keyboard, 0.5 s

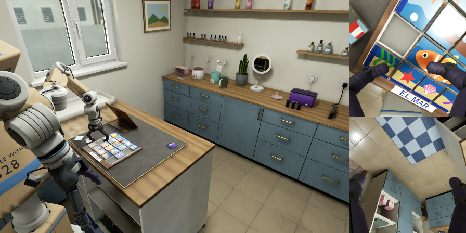R -198 425 352, 28 96 6, -20 0 98, 126, tips 0 -74 146, 0 74 147. L -489 777 1117, 1 100 6, 100 0 -7, 53, tips 0 35 133, 0 -35 134. Base. Camera 1675, 0 47 88, 100 0 0

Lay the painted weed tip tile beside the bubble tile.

L> a93 w46 i4 q49 j2 x1
